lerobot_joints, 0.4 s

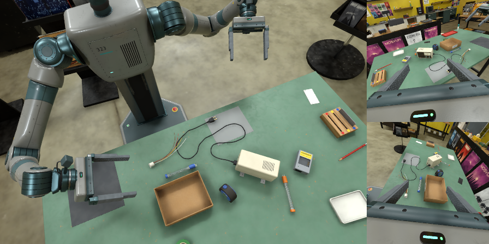R joints 52 39 -31 109 -82 79 -38, 594 -101 238, 9 82 -56, 99 -2 14, 128. L joints -36 34 88 137 -70 81 -21, 296 500 266, 85 -34 -40, -37 -93 0, 128. Torso joints 686. Base. Camera 846 67 957, -46 9 -88, 34 94 -8
{"right_j1.pos": 52.0, "right_j2.pos": 39.1, "right_j3.pos": -31.4, "right_j4.pos": 109.3, "right_j5.pos": -82.0, "right_j6.pos": 78.5, "right_j7.pos": -38.5, "right_grip.pos": 100, "left_j1.pos": -36.3, "left_j2.pos": 34.3, "left_j3.pos": 88.3, "left_j4.pos": 137.5, "left_j5.pos": -69.8, "left_j6.pos": 81.4, "left_j7.pos": -21.2, "left_grip.pos": 100, "t1.pos": 686.4, "forward.pos": 0.0, "left.pos": 0.0, "turn_left.pos": 0.0}

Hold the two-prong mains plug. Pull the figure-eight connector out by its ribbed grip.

{"right_j1.pos": 51.9, "right_j2.pos": 39.4, "right_j3.pos": -31.2, "right_j4.pos": 110.2, "right_j5.pos": -82.0, "right_j6.pos": 78.4, "right_j7.pos": -37.9, "right_grip.pos": 100, "left_j1.pos": -36.4, "left_j2.pos": 33.8, "left_j3.pos": 89.0, "left_j4.pos": 137.5, "left_j5.pos": -69.1, "left_j6.pos": 81.8, "left_j7.pos": -21.6, "left_grip.pos": 100, "t1.pos": 686.4, "forward.pos": 36.2, "left.pos": -12.0, "turn_left.pos": 4.9}
